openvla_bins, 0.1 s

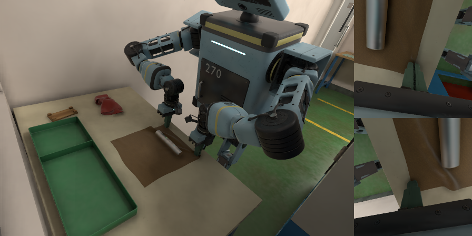R -51 34 1023, -17 82 54, -77 23 -60, 0. L 90 150 890, -18 82 55, 76 -24 60, 2. Base. Camera 1465, 15 -82 -55

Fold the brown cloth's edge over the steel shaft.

127 128 127 129 128 126 37 128 128 128 128 128 128 10 128 128 128
